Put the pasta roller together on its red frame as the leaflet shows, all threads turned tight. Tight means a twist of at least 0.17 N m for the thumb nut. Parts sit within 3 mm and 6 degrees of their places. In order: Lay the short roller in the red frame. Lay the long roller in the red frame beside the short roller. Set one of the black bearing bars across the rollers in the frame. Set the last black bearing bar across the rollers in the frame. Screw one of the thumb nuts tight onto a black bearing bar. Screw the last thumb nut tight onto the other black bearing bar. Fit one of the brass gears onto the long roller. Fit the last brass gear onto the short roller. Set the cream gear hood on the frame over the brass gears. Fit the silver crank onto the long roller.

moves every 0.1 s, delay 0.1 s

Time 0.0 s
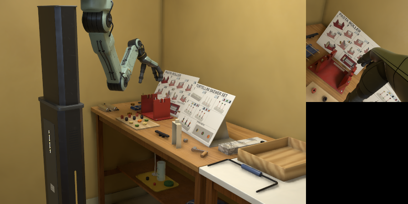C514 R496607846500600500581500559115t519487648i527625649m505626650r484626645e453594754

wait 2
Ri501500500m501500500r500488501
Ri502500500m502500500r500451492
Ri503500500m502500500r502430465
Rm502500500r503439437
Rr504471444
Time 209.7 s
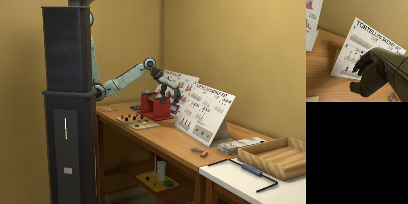C514 R529632791500600501600500497030t520532648i530582649m508581649r487549579e422612775

R518509453499507500500
R518509452499507500500
R518509452499507499500
R517509453499507499500
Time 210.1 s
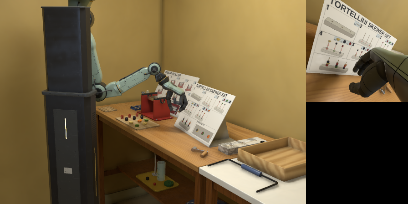C514 R535635772500600501599500488034t520530649i530582650m508583650r487548579e426611771

R517509453499507500500
R517509453499506500500
R518508452499506500500
R518507452499507499500
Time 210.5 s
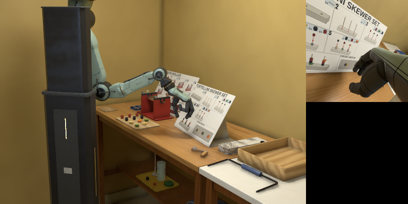C514 R544640748500600501597500477034t520530649i530582650m508583650r487548579e433609766

R518507452500507499500
R518507452500506500500
R518506452499506500500
R518506452499506500500
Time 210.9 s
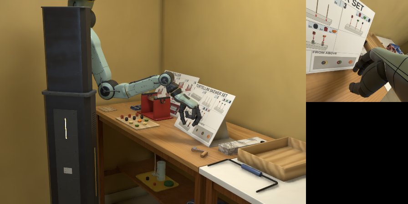C514 R551644726500600501595501467034t520530649i530582650m508583650r487548579e442606759

R519506453499506499500
R519506453499507499500
R518507452499507500500
R517508454499506500500
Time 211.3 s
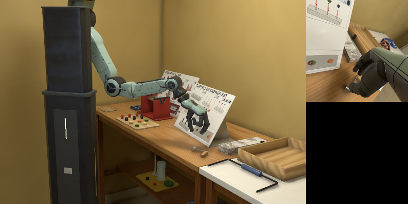C514 R559647704500600501591501458034t520530649i530582650m508583650r487548579e453599749

R516509459499505499500
R512511471499503499500
R506513486499502499500
R503511497
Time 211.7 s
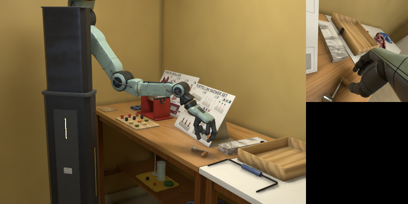C514 R565651686499600501588501452034t520530649i530582650m508583650r487548579e462589739

R501505501
hold
hold
hold
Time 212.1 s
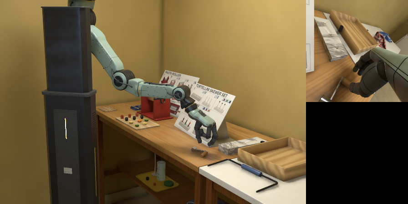C514 R566655685500600501587500451034t520530649i530582650m508583650r487548579e463589738

R500506500
R500513501499500500500
R500520501
R500523500
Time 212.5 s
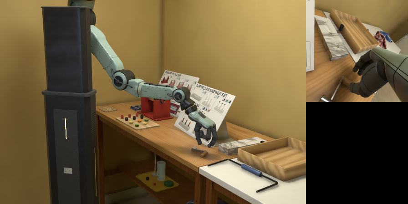C514 R566656685500600500587500451034t520530649i530582650m508583650r487548579e463589739

R499521500
R499517500
R500513500
R500509500
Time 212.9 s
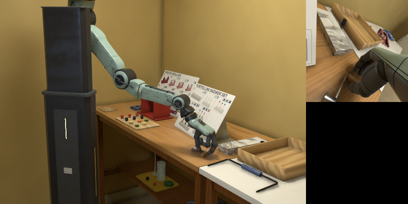C514 R566667685500600500587500451034t520530649i530582650m508583650r487548579e465587737

R500505500
hold
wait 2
Rt500504500i500496500m500496500
Rt500505500i500494500m500495500
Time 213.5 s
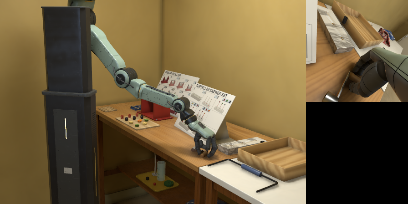C514 R566669685500600500587500451034t520530649i530582650m508583650r487548579e466586737

Ri500494500m500495500
Rt500504500i500494500m500495500
Rt500504500i500494500m500495500
Ri500494500m500495500
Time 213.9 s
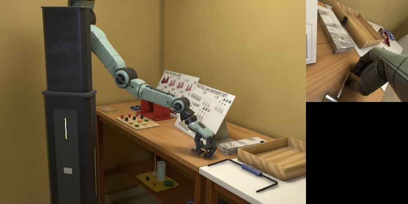C514 R566669685500600500587500451023t520535649i530576650m508577650r487548579e466586737

Rt499504500i500493500m500494500
Rt500499500i500499499m500494500
Rt500506498i500495498m500497498
Rt502521493i498489496m499492495r500500497
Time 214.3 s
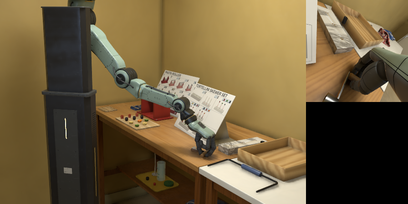C514 R566669685500600500587500451017t519536649i531571651m508572651r487548579e466586737

Rt504535487i497483494m499487493r500500496
Rt505538485i497481493m499484492
R500495500i497481492r500500497
R500487500m499483492r500500497
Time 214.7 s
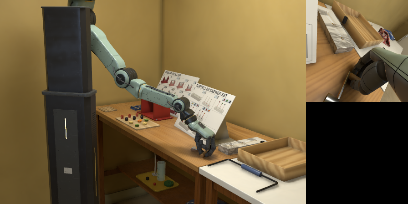C514 R566669685500600500587500451013t519538648i531570650m508571649r487548576e466586737

R499480505t505536484r500500497
R497476515500499499500r500501497
R494476524500497499500r500501497
R491480535500495500500
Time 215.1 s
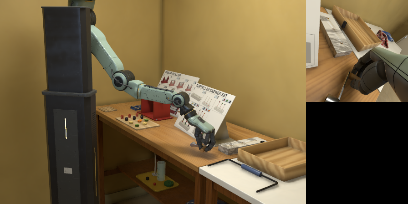C514 R565662688501600500587499451013t519539648i531570650m509571650r487549572e462590740

R489485545501494500500r500501497
R488489550501494499500
R488490552501494499500
R488492552501493499500r500502498
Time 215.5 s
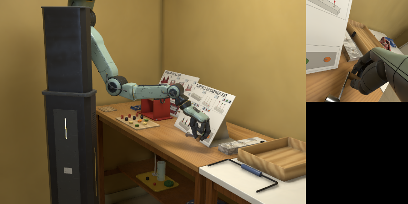C514 R561654706502600500591498459013t519539648i531570650m509571650r487550569e452600751

R488493552501493499500
R487493552501493499500
R488493552501493499500
R488493552501493499500
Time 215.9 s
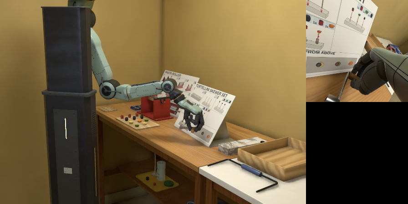C514 R556651730505600500595496468013t519539648i531570650m509571650r487552567e442606761

R487493552501493499500
R486493552501492498500
R486492551500492498500
R486492551500492498500t506536484
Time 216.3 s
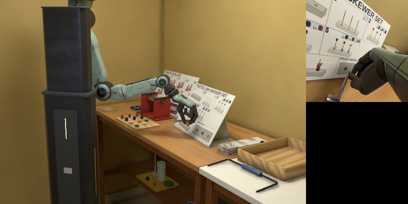C514 R551648750507600501597494477013t519539648i531570650m509571650r487552567e432610768

R485492551500491497500
R485491551499490497500
R485491551499490496500
R484491551499490496500
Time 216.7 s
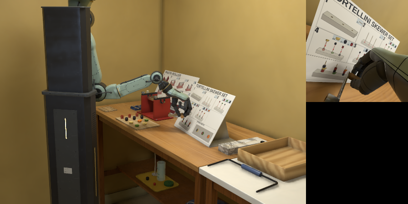C514 R544643775512599500599488492013t520539648i531570650m509571650r487552567e424612772

R484490550499490496500
R485490550499489496500
R486491551499488496500
R488492552499487496500
